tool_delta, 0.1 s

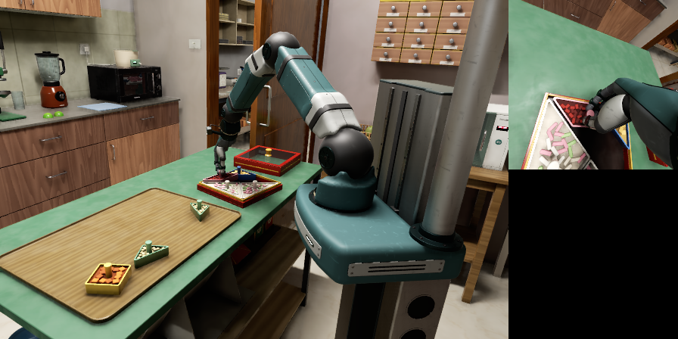R -106 458 1232, 7 95 -32, -35 32 88, 6, tips 16 36 124, 22 61 125, 4 53 125. Base. Camera 519, 1 34 94, 100 -4 0

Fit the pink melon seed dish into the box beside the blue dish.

R502502505500500500494t501511497i499491497m500497499 B500500500
